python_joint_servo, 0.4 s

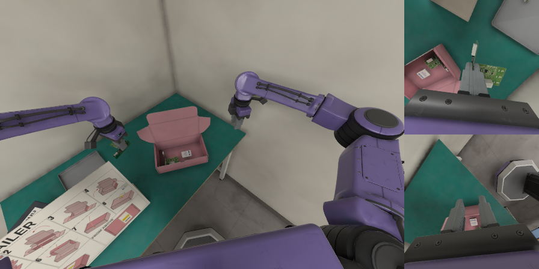R joints 97 47 81 89 -53 -104 -22, 556 -240 1032, 0 0 -100, -99 -10 0, 29. L joints 129 41 34 98 -42 -73 23, 524 271 1011, 0 1 -100, 54 84 1, 2. Torso joints 826. Base. Head -9 52. Camera 124 -11 1535, 61 -10 -78, -16 -99 0
right.servo_j([1.689, 0.828, 1.411, 1.559, -0.916, -1.812, -0.384])
right.gripper.move(0.029)
left.servo_j([2.247, 0.710, 0.598, 1.707, -0.732, -1.277, 0.410])
left.gripper.move(0.002)
torso.move(0.826)
base.move(0.000, 0.000, 0.000)
head.move(-0.160, 0.902)

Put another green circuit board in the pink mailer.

right.servo_j([1.686, 0.827, 1.411, 1.557, -0.919, -1.810, -0.387])
left.servo_j([2.203, 0.390, 0.620, 1.646, -0.607, -1.129, 0.971])
left.gripper.move(0.000)
torso.move(0.827)
